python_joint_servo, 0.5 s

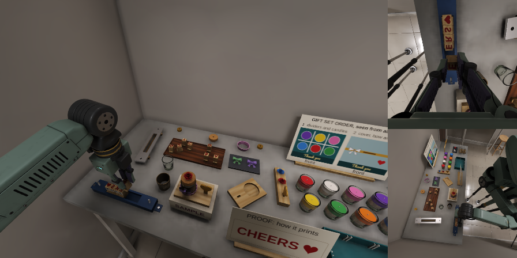R joints -120 98 73 123 76 98 -94, 441 330 100, 3 3 -100, 100 -3 3, 18. Torso joints 618. Base. Camera 237 28 539, 74 26 -62, 33 -94 0
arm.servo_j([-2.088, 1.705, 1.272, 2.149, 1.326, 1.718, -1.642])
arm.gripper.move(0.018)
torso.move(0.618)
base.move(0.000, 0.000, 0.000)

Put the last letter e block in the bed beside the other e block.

arm.servo_j([-2.090, 1.664, 1.343, 2.147, 1.366, 1.709, -1.669])
arm.gripper.move(0.016)
